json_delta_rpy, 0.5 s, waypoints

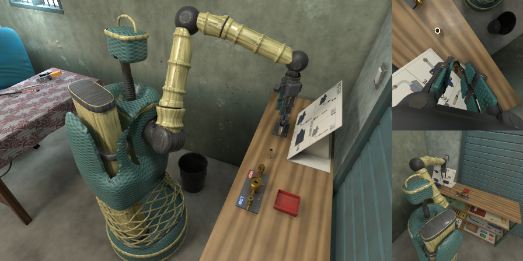R 508 -546 220, 1 1 -100, 62 79 1, 26. Base. Camera -457 -903 856, 56 53 -63, 69 -72 0

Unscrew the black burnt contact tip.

{"arm": {"position": {"x": 2.4, "y": -0.2, "z": -45.7}, "rotation": {"roll": 0.0, "pitch": 0.1, "yaw": 0.0}}}
